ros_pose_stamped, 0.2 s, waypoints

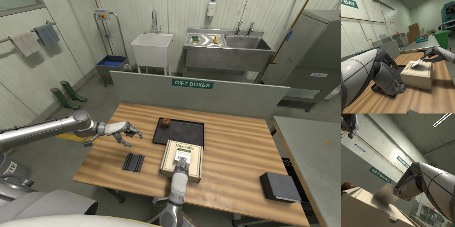R 405 32 148, 93 -6 -37, 37 -3 93, 0, tips 17 43 133, 18 54 135, 7 49 68, -11 47 60. L 424 279 207, -2 -57 -82, -62 65 -43, 35, tips 13 -15 134, 16 -86 136, 7 -47 81, -11 -44 72. Camera 130 22 779, 66 16 -73, 24 -97 0
right_pose: {position: {x: 0.4052, y: 0.0319, z: 0.1477}, orientation: {x: 0.605, y: 0.565, z: 0.385, w: 0.407}}
right_gripper: {position: 0.0000}
right_thumb: {thumb_x: 0.0173, thumb_y: 0.0426, thumb_z: 0.1333}
right_index: {index_x: 0.0181, index_y: 0.0541, index_z: 0.1350}
right_middle: {middle_x: 0.0071, middle_y: 0.0487, middle_z: 0.0675}
right_ring: {ring_x: -0.0108, ring_y: 0.0469, ring_z: 0.0602}
left_pose: {position: {x: 0.4236, y: 0.2786, z: 0.2075}, orientation: {x: 0.312, y: -0.903, z: 0.277, w: 0.105}}
left_gripper: {position: 0.0351}
left_thumb: {thumb_x: 0.0128, thumb_y: -0.0154, thumb_z: 0.1342}
left_index: {index_x: 0.0161, index_y: -0.0863, index_z: 0.1359}
left_middle: {middle_x: 0.0069, middle_y: -0.0470, middle_z: 0.0805}
left_ring: {ring_x: -0.0107, ring_y: -0.0438, ring_z: 0.0716}

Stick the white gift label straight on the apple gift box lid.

right_pose: {position: {x: 0.4001, y: 0.0314, z: 0.1345}, orientation: {x: 0.611, y: 0.571, z: 0.377, w: 0.398}}
right_thumb: {thumb_x: 0.0173, thumb_y: 0.0527, thumb_z: 0.1293}
right_index: {index_x: 0.0206, index_y: 0.0427, index_z: 0.1302}
right_middle: {middle_x: 0.0071, middle_y: 0.0485, middle_z: 0.0681}
right_ring: {ring_x: -0.0108, ring_y: 0.0470, ring_z: 0.0602}
left_pose: {position: {x: 0.4236, y: 0.2788, z: 0.2074}, orientation: {x: 0.312, y: -0.903, z: 0.276, w: 0.105}}
left_gripper: {position: 0.0349}
left_thumb: {thumb_x: 0.0127, thumb_y: -0.0157, thumb_z: 0.1342}
left_index: {index_x: 0.0161, index_y: -0.0859, index_z: 0.1354}
left_middle: {middle_x: 0.0069, middle_y: -0.0470, middle_z: 0.0806}
left_ring: {ring_x: -0.0107, ring_y: -0.0438, ring_z: 0.0717}
